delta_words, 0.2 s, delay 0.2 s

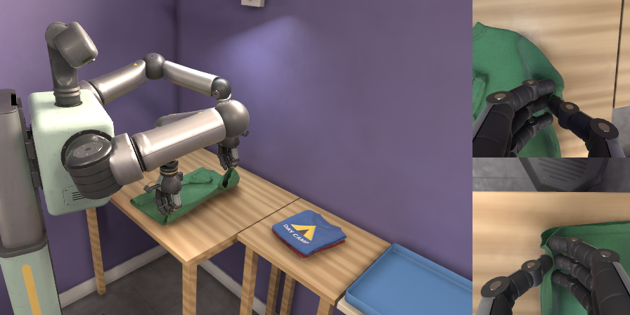R -190 729 1071, 1 100 0, -76 1 65, 0, tips 0 -7 142, 23 7 144, 0 10 145, -23 6 144. L 18 643 1275, 12 99 -9, 55 -14 -83, 0, tips 0 6 142, 23 -5 144, 0 -11 146, -23 -3 144. Base. Camera 788, 3 43 90, 100 -6 0

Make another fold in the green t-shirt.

R left 14 up 1 away 12 tipnear 2 tipright 2t500504499i500500500m500496499r500500500 L left 27 up 1 away 23 tipnear 3 ccw 7 tipright 2t500496498i500500500m500506498r500500500 B500500500
